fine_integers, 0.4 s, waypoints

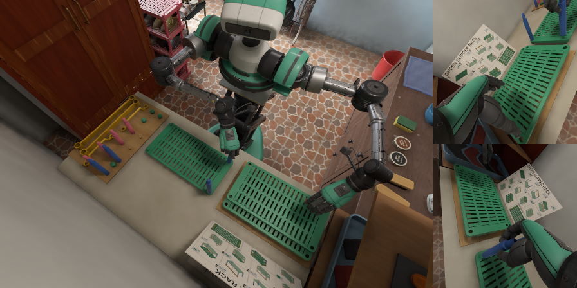R 428 156 999, 0 0 -100, 71 70 0, 15, tips 15 31 124, 24 60 126, 6 60 125, -10 43 56, -22 42 51. L 418 541 1015, 0 0 -100, -87 50 0, 96, tips 15 12 123, 21 -106 124, 4 -106 125, -13 -107 122, -28 -104 102. Base. Camera 796 309 1820, -39 -25 -89, -55 84 1
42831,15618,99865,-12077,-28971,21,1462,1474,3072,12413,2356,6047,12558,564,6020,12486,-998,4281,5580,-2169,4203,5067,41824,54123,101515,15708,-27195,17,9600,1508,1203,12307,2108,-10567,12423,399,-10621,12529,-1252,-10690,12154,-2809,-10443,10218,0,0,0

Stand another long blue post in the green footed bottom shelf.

41888,15247,98400,-11929,-28794,-426,69,1759,5007,11776,2142,4828,12131,552,5236,12164,-1008,4244,5596,-2115,4136,5093,41850,54060,101593,15708,-27197,13,9600,1508,1203,12308,2108,-10566,12423,399,-10620,12530,-1252,-10690,12154,-2809,-10443,10219,-6,-7,0
